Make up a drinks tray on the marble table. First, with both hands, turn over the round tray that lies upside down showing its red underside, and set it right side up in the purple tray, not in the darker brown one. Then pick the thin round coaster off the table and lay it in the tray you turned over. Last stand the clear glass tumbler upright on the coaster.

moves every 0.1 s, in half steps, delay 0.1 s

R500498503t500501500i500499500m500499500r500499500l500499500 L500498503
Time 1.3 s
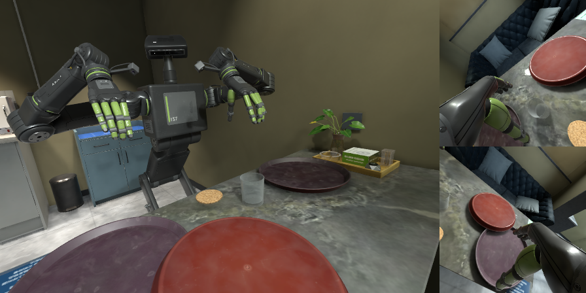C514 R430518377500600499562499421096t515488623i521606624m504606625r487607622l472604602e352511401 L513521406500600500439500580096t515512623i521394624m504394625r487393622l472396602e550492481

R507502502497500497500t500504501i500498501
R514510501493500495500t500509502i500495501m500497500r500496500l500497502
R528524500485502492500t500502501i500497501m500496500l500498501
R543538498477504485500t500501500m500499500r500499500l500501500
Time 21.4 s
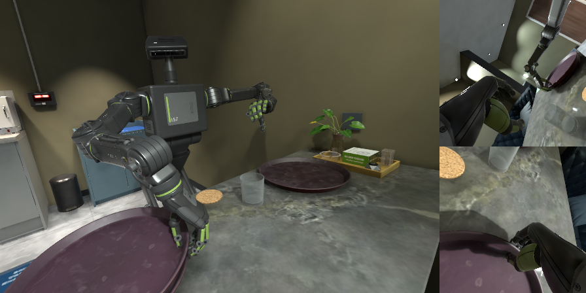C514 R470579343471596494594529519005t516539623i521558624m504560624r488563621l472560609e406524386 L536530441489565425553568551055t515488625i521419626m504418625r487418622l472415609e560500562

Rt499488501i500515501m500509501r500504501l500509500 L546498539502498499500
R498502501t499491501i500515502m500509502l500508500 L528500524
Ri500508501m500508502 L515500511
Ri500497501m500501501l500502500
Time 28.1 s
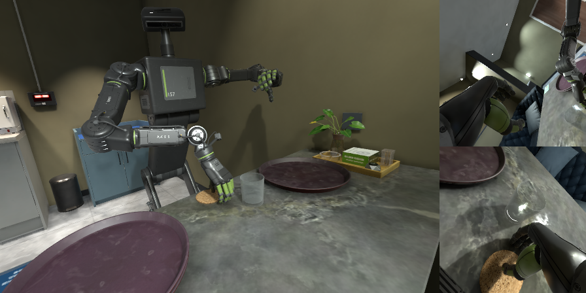C514 R491585409487597521578523442044t515517624i521576626m504576625r488577622l472579609e403523399 L544503447490566425553567552055t515488625i521419626m504418625r487418622l472415609e558474567

R474504516
R470504520
R468504524
R467504525
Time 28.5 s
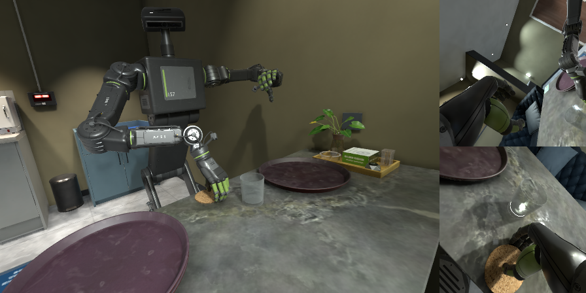C514 R486585413487597520578523442044t515517624i521576626m504577625r488577622l472579609e399524400 L544503447490566425553567552055t515488625i521419626m504418625r487418622l472415609e558474567

R465504524i500500499m500500501
R467504523
R471504519
R477504516
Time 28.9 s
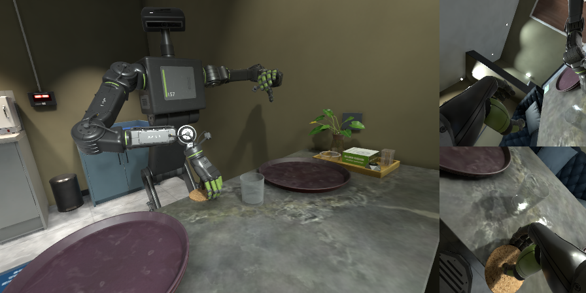C514 R481585417487597520578523442044t515517624i521576625m504576625r488577622l472579609e394524401 L544503447490566425553567552055t515488625i521419626m504418625r487418622l472415609e558474567

R482504513i500500501
R488502507
R493498504
R496488501502500499500m500500501
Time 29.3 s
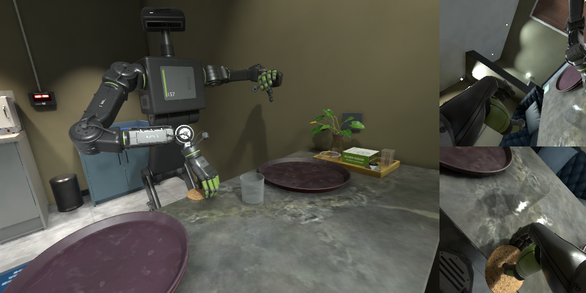C514 R479585418486597521578523442044t515517624i521576626m504577625r488577622l472579609e393525401 L544503447490566425553567552055t515488625i521419626m504418625r487418622l472415609e558474567

R496478501497500497500
R488480507489502491500
R476490518484502484500m500500499
R467500525479502478500e452508517
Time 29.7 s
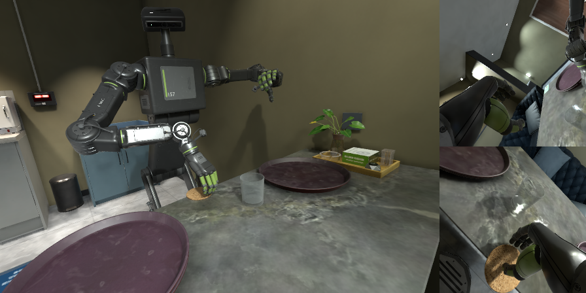C514 R476582420493599514579514440044t515517624i521576626m504577626r488577622l472579609e388525402 L544503447490566425553567552055t515488625i521419626m504418625r487418622l472415609e558474567

R462504529477500475500
R462506529475500474500
R462510529475502474500
R461510528475502474500
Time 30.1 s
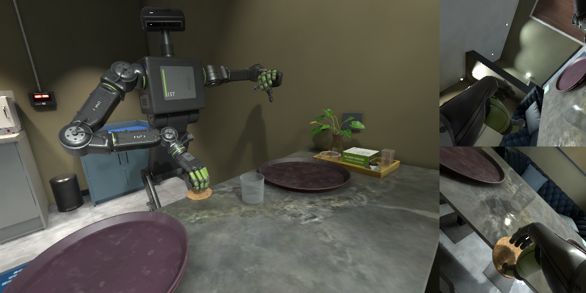C514 R469584425512599494578487439044t515517624i521576626m504577625r488577622l472579609e376528409 L544503447490566425553567552055t515488625i521419626m504418625r487418622l472415609e558473567

R465508527475502474500
R476510518475502474500
R486512512477500472500
R494514505477500472500e487512524
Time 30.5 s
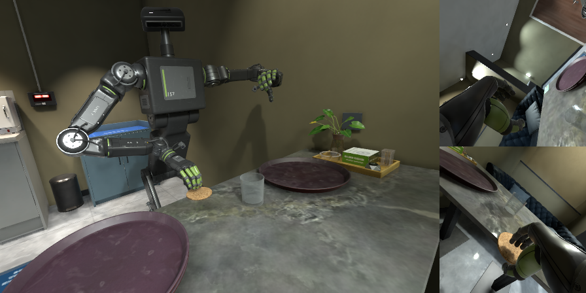C514 R465586429531592476572461443044t515517624i521576626m504577625r488577622l472579609e367531418 L544503447490566425553567552055t515488625i521419626m504418625r487418622l472415609e558473567

R498514501478500474500
R502514499480500473500
R502514499481498474500
R501510502485498479500
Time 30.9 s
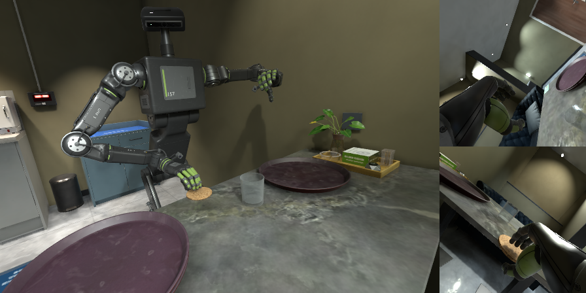C514 R465589428548579462563439451044t515517624i521576626m504577625r488577622l472579609e367535423 L544503447490566425553567552055t515488625i521419626m504418625r487418622l472415609e558473567

R500506500490500485500
R500502500494500492500
R500500500496500495500
hold
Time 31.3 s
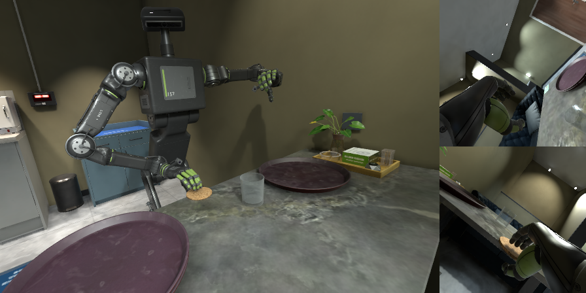C514 R466590428554573458558432455044t515517624i521576626m504577625r488577622l472579609e368536424 L544503447490566425553567552055t515488625i521419626m504418625r487418622l472415609e558473567

hold
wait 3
R497500497
hold
hold
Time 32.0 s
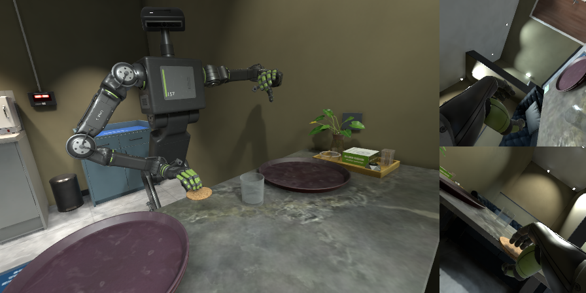C514 R466590427554573458558432455044t515517624i521576626m504577625r488577622l472579609e368536424 L544503447490566425553567552055t515488625i521419626m504418625r487418622l472415609e558473567

hold
R505498496t500503500i500498500r500497500l500497500
R511498491t501507499i500495499m500499500r500494500l500494500
R509496492t500505500i500495500m500495500r500495500l500495500
R505496496t500504500i500495500r500495500l500495500
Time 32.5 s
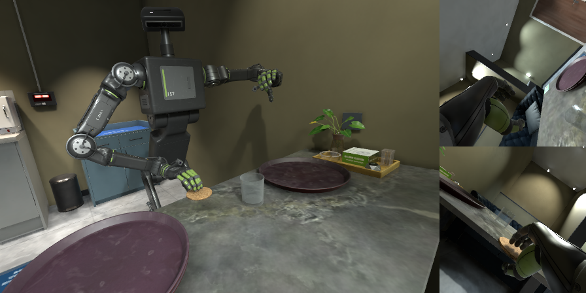C514 R467590426554573458557432455038t515521624i521573625m504576625r488573622l472575609e369537424 L544503447490566425553567552055t515488625i521419626m504418625r487418622l472415609e558473567

R503496497t500502500i500496500m500495500
Rt500503500i500495500m500495500r500495500l500495500
R500496497t500503500i500496500
R502494496t500503500i500495500m500495500r500495500l500495500
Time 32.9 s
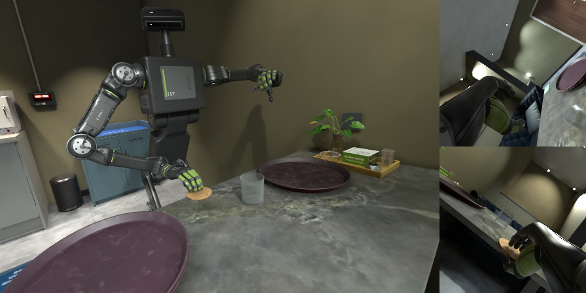C514 R468589426554573458558432455029t515525624i521567625m504569625r488568622l472570609e369537424 L544503447490566425553567552055t515488625i521419626m504418625r487418622l472415609e558473567

Rt500503500i500495500m500495500r500495500l500495500
R500496500t500504500i500495500r500495500l500495500
R498494501t500504500i500495500m500495500r500495500l500495500
R497492500t500504500i500494500m500495500r500495500l500495500
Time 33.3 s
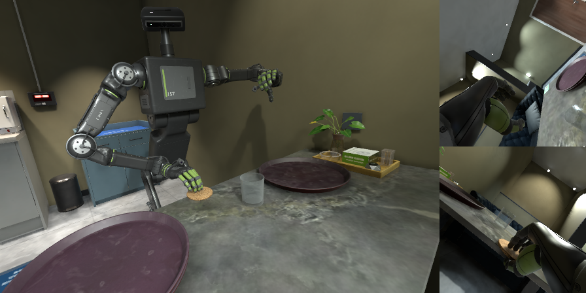C514 R469588425554573458558432455020t515528624i521562626m504564625r488562622l472564609e369536423 L544503447490566425553567552055t515488625i521419626m504418625r487418622l472415609e558473567

R497492500t500499500i500500499m500495500r500495500l500495500
R499492498t500503499i500498499m500500499
R499488498t500509498i500496498m500500499
R497484500t501515496i500492498m500499499
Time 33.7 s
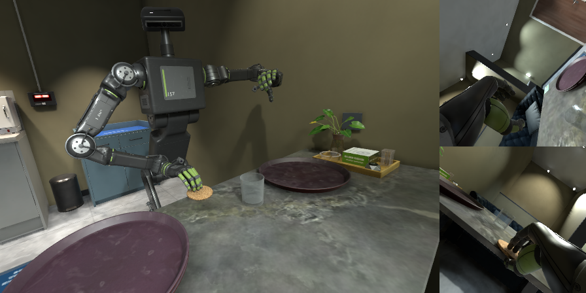C514 R468587425554573458558432455016t515529624i521560625m504561625r488557622l472558609e368536423 L544503447490566425553567552055t515488625i521419626m504418625r487418622l472415609e558473567

R497480500m500498499r500499500
R500472500i500493498m500497499r500496498l500499500
R500458500t500506499i499492498r501495498l500498500
R499442498r501495498e490484485
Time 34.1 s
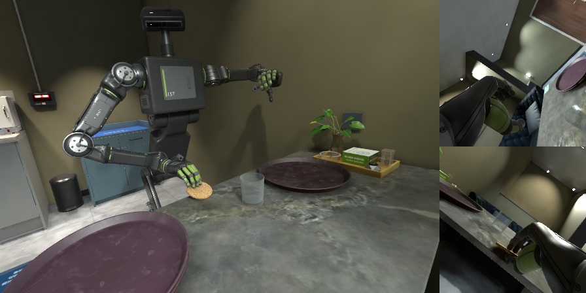C514 R469581425554573458558432455005t516537622i521557625m504559624r487555621l472558609e366534422 L544503447490566425553567552055t515488625i521419626m504418625r487418622l472415609e558473567

R497436500t500506498m500499500r500498499e490482482
R497436500t501507498i500493498m500498500l500498500e491484486
R499450498
R499466498m500498500
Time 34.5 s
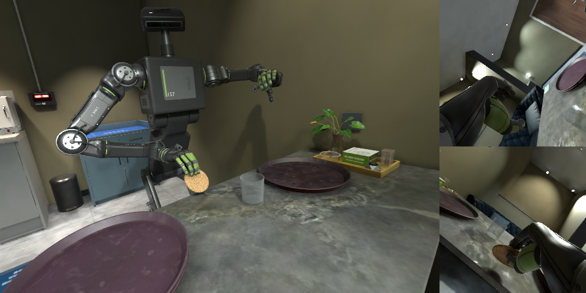C514 R468568425554573458558432455003t516538623i521555625m504557624r488554620l472555609e364530419 L544503447490566425553567552055t515488625i521419626m504418625r487418622l472415609e558473567

R497478500t500508498i499493497l500499500
R497486500m500499500
R500492500i499492497m500499500l500499500
hold
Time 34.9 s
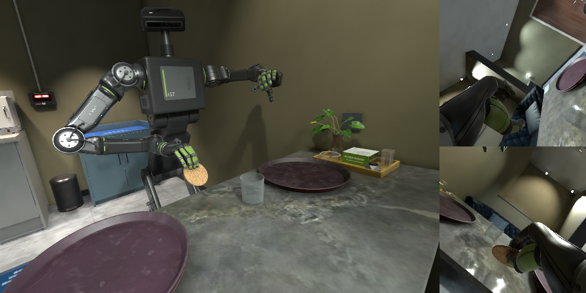C514 R468564425554573458558432455002t515538623i520555625m504556624r487554620l472554609e364530418 L544503447490566425553567552055t515488625i521419626m504418625r487418622l472415609e558473567

hold
Rt501509497i500491497m500498500l501499500
R496498498500502500500
R491496486
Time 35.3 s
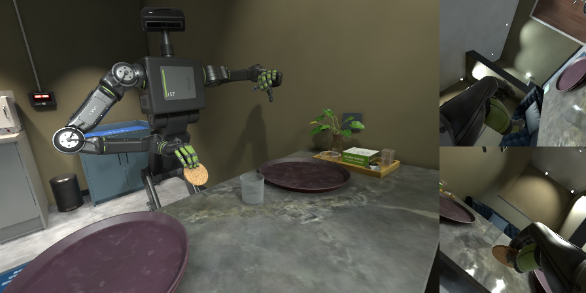C514 R468564425554573458558432455002t515538623i520554625m504555624r487554620l472553609e364530418 L544503447490566425553567552055t515488625i521419626m504418625r487418622l472415609e558473567

R486492470500504500500
R478484446500508500500
R469480426500510500500
R462480414500512500500e470440470
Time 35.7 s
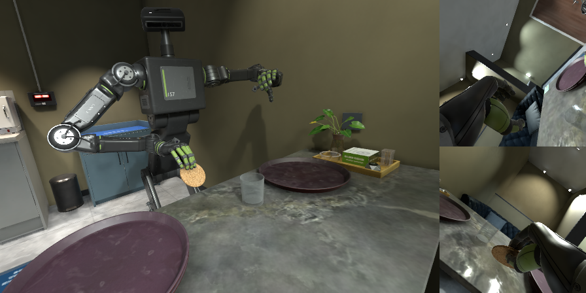C514 R465561416552573455556432453002t516538623i521554625m504555624r487554620l473553609e359523415 L544503447490566425553567552055t515488625i521419626m504418625r487418622l472415609e558473567

R460482408500512500500e471438472
R460486406500512500500e472440479
R460492406500514500500t500510497i500491497m500498499l500499500
R460496406500514500500
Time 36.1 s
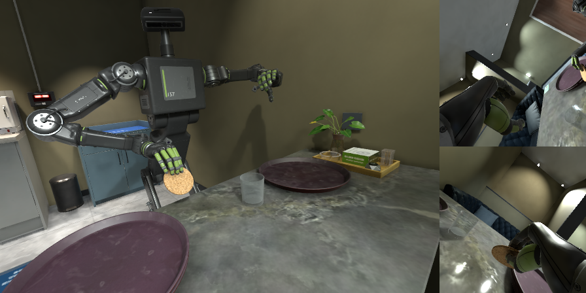C514 R456558396548573451551432448002t516538623i521554625m504555624r487554620l473553609e353509410 L544503447490566425553567552055t515488625i521419626m504418625r487418622l472415609e558473567

R460498406500514500500i499490497r500500501
R460498406500514500500
R459500404500514500500
R458500407498512501500
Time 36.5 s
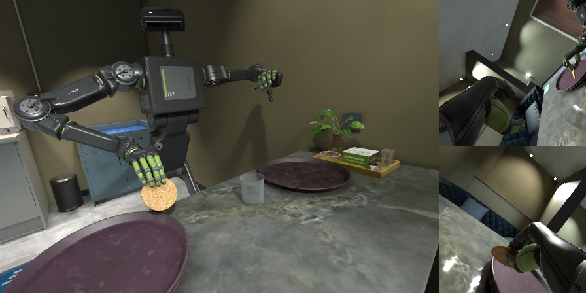C514 R447558375543573447545432443002t515537624i521553626m504554624r487554621l473552609e349501409 L544503447490566425553567552055t515488625i521419626m504418625r487418622l472415609e558473567

R460498408498512501500
R460498406500514500500i500491496m500497499r500499499
R460500406500514500500
R461502407498514501500e505490491
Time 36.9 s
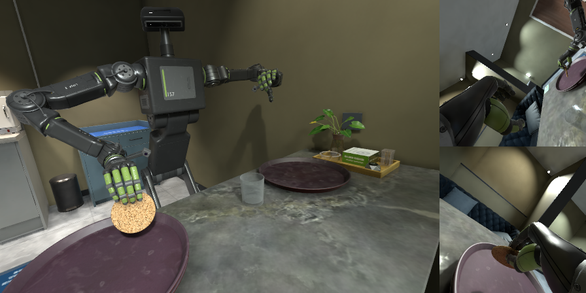C514 R437558353537573443539432438002t515537624i521553625m504554624r487553621l473552609e348497408 L543503447490566425553567552055t515488625i521419626m504418625r487418622l472415609e558473567

R465506415498512501500
R476524434500508500500
R489544459500506500500
R497554481
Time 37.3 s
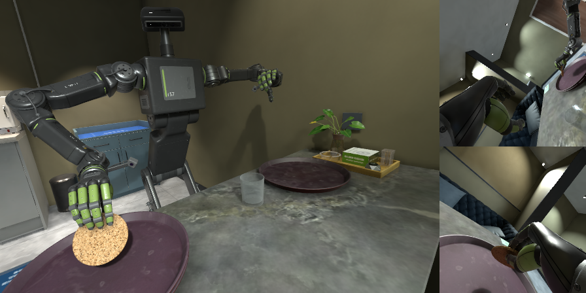C514 R431562336533573440535432436002t515537624i521553625m504553624r487553621l473552609e352501406 L543503447490566425553567552055t515488625i521419626m504418625r487418622l472415609e558473567

R500554497
R496548511501500502500
R490542522504500502500
R488532520509500505500
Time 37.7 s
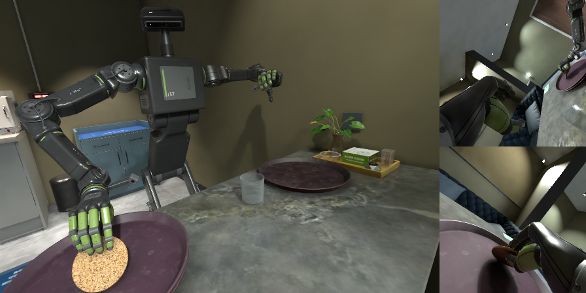C514 R430573336532574440534432435002t515536624i521553625m504553624r487553621l473552609e354507407 L544503447490566425553567552055t515488625i521419626m504418625r487418622l472415609e558473567

R493526514516500510500
R496522508517500511500t501513496r500501501
R497520505516500510500
R497518505514500507500
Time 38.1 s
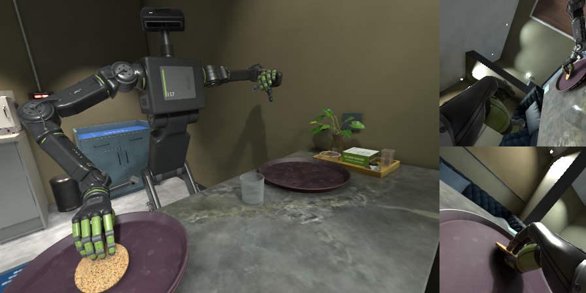C514 R429578338527580447537440429008t516532625i521555626m503557625r487554621l473552609e354506406 L543503447490566425553567552055t515488625i521419626m504418625r487418622l472415609e558473567

R497516503t500513497i499493498m501495498r500499500
R498512501507498502500t500505499i500497499m500498499
R497510503t500501500i500501500m500500499r500501500l500501500
R495506507505500503500t499500499i500503500m500502500r500504500l500504500
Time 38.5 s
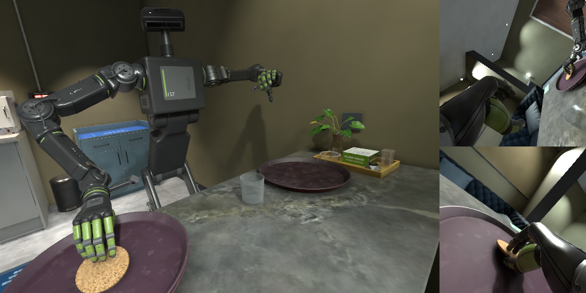C514 R428579339527582450538443427014t517528626i521556626m503558625r487554622l473552609e354506406 L543503447490566425553567552055t515488625i521419626m504418625r487418622l472415609e558473567

R492502515t499503499i500499500m500499500r500501500l500501500
R487498522t499500499i500500499m500501500r500502500l500502500
R486496527t499495500i500505499m500505500r500508500l500507500
R483492530t499492499i500511498m500510499l500511500
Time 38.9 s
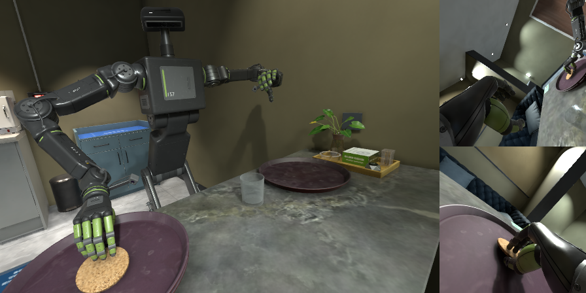C514 R426579342525584451539445426015t516529625i521558626m503560626r487557622l473555609e352504407 L544503447490566425553567552055t515488625i521419626m504418625r487418622l472415609e558473567

R483490530t499492499m501508499r500509500l500513500
R488492520i500505500m501503500r500506500l500510500
Rt500502500
hold
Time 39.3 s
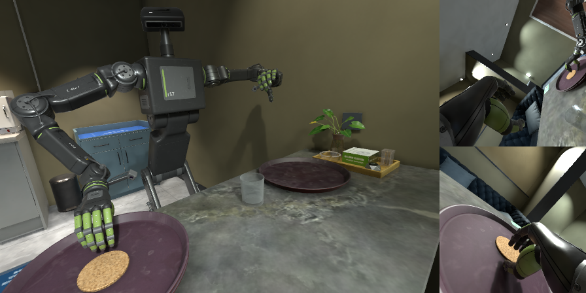C514 R424578347525584452539445426032t515522624i522569625m504568625r487567622l473569609e349501408 L543503447490566425553567552055t515488625i521419626m504418625r487418622l472415609e558473567

hold
Rt500502500
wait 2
R500496503
hold
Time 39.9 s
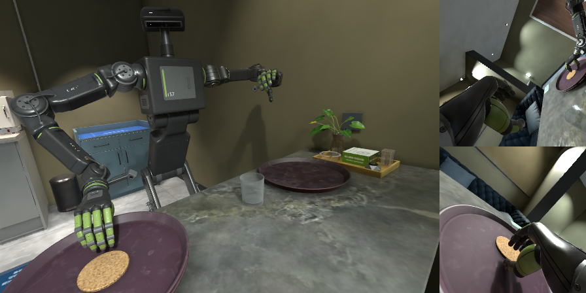C514 R424578347525584452539445426028t515526624i521568625m504568625r487568622l473570609e349501408 L543503447490566425553567552055t515488625i521419626m504418625r487418622l472415609e558473567

hold
hold
R495494509t500499500m500501500r500501500l500501500
R491486521t500494500i500506500m500507500r500507500l500507500
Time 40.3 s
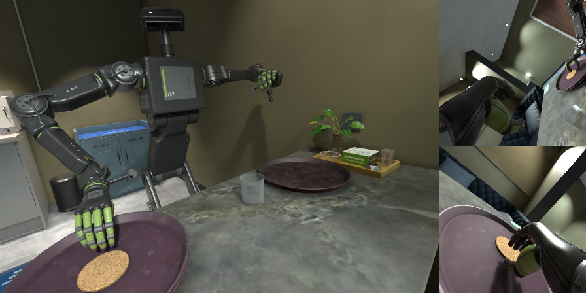C514 R424578348525584452539445426028t515526624i521568625m504568625r487569622l473570609e349501408 L543503447490566425553567552055t515488625i521419626m504418625r487418622l472415609e558473567

R497472531501498502500t500493500
R512460539504496502500
R538444539507494505500t500486500i500514500m500514500r500514500l500513500
R564434535506492508500t500495500i500505500m500505500r500505500l500506500
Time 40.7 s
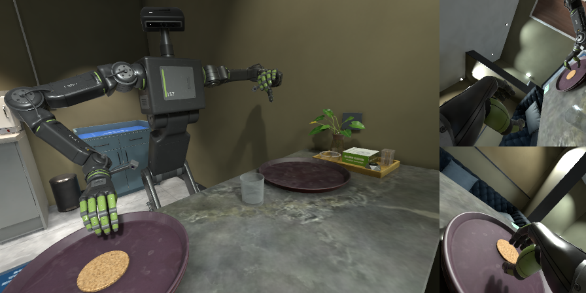C514 R427570355525586455542448425045t515517624i522577625m504577626r487578622l473580610e346495409 L543503447490566425553567552055t515488625i521419626m504418625r487418622l472415609e558473567

R578432537509490508500t500486500i499514500m500514500r500514500l500511498
R579436538511490509500t500496500i499503500m500503500r500503500l500502499e522496479
R583444540511490509500t500485500i500514500m500514500r500514500l500509498
R589456543511490509500t500493500i500506500m500504499r500504500l500502500
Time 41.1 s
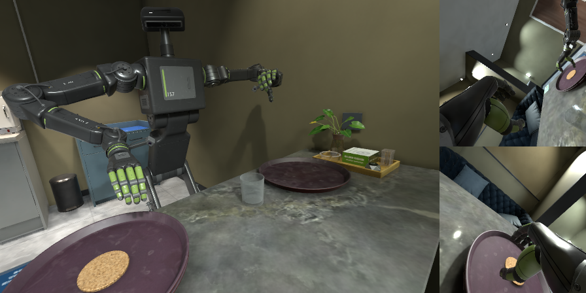C514 R445556364522590463551457425068t515505625i521588626m504588626r487589622l473590609e351495404 L543503447490566425553567552055t515488625i521419626m504418625r487418622l472415609e558473567

R591472546512488511500t500486500i500514500m500514500r500512499l500510496
R595482548512488511500t500488498i500512498m500513499r501511500l500510495
R595490548512488511500i500510498m500512500l499510495
R595496548512488511500r500507500l499507497e594536468
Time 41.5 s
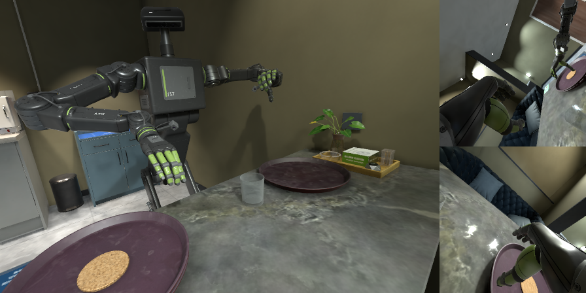C514 R466553375517595474561469427096t515490623i521602625m504605625r488604622l473601604e367505397 L544503447490566425553567552055t515488625i521419626m504418625r487418622l472415609e558473567

R595498548511488509500l500502499
R595498548511488509500l500501499
R594498549512488511500
R595498548512488511500e610512491
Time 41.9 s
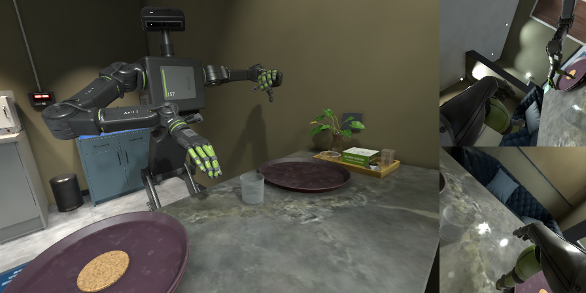C514 R487553385511598484569481431096t515488623i521604625m504606625r487607622l473601604e390511393 L544503447490566425553567552055t515488625i521419626m504418625r487418622l472415609e558473567

R595498548512488511500e608504495
R595498548511488509500e608502504
R594498546511488509500
R589498543511488509500
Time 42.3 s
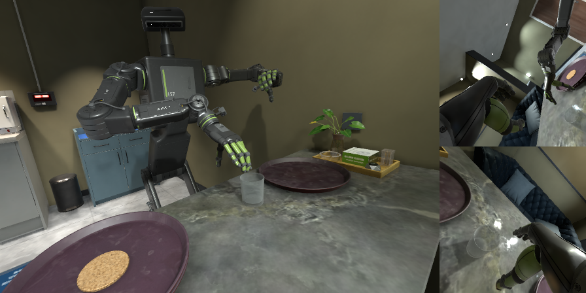C514 R509553396504600494577494436096t515488623i521604625m504606625r487607622l473601604e414512393 L544503447490566425553567552055t515488625i521419626m504418625r487418622l472415609e558473568

R566510536508492506500
R541520523505496503500
R516520510503498500500
R501514502
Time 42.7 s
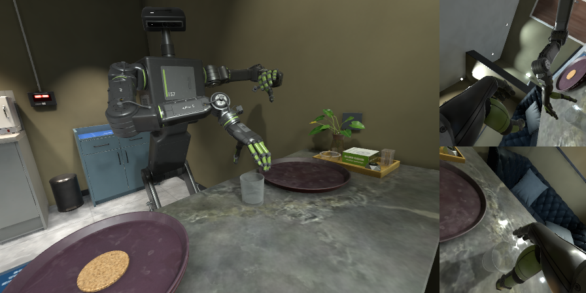C514 R520557401500600500580500439096t515488623i521604625m504606625r487607622l473601604e426513397 L544503447490566425553567552055t515488625i521419626m504418625r487418622l472415609e558473568

R497512500
R497512500
hold
hold
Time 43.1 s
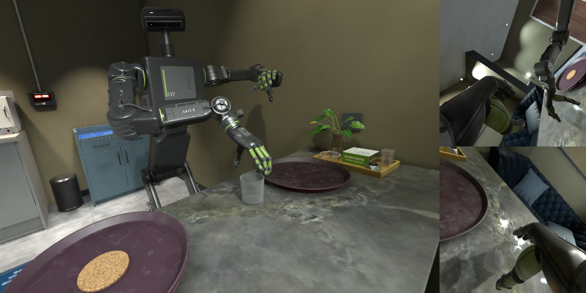C514 R520560401500600500580500440096t515488623i521604625m504606625r487607622l473601604e425514398 L544503447490566425553567552055t515488625i521419626m504418625r487418622l472415609e558473568

hold
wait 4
R494498500
hold
R497498500
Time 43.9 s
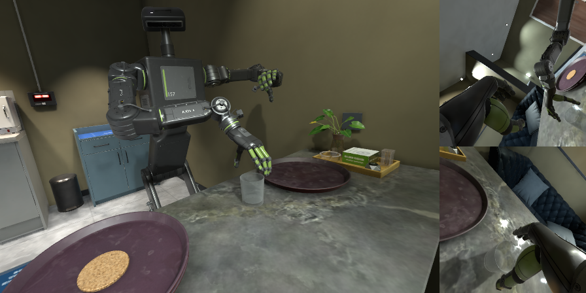C514 R519560401500600499580500439096t515488623i521604625m504606625r487607622l473602604e425514398 L544503447490566425553567552055t515488625i521419626m504418625r487418622l472415609e558473568

hold
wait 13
R496512498t500500501i500501500m500499500r500499500l499502499
R496526495t500503502i500498501m500496500r500496500l499500500
R498538494
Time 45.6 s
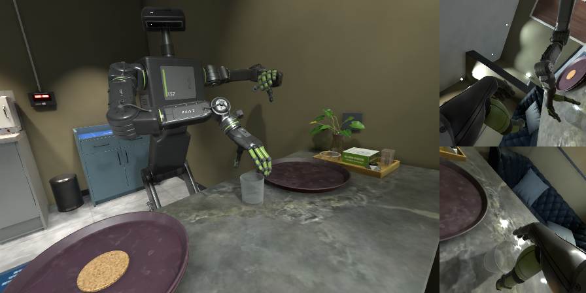C514 R519562401500600499580500439096t515487623i521605625m504606625r487606622l472603603e425515398 L544503447490566425553567552055t515488625i521419626m504418625r487418622l472415609e558473568

R499544496t500505501i500495501m500495500r500496500l500497502e501512507
R499540498t500504501i500499500m500499500r500497500
R497530500t500508502i500498501m500498500r500496500l500497502
R496522501t500513503i500496501m500497501r500495500l500497502
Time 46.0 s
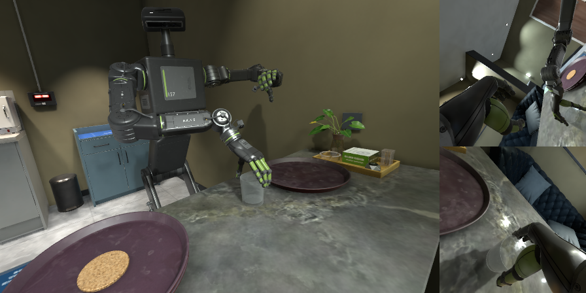C514 R520571400500600499580500439091t515494625i521598626m504601625r487601622l472600605e424518400 L544503447490566425553567552055t515488625i521419626m504418625r487418622l472415609e558474568

R496514501t500516502i500494501m500496500
R497506500t500514502i500493501
R497506500i500492501m500497500l500499500
Rt500510501i500492501m500497500r500498500l500498501
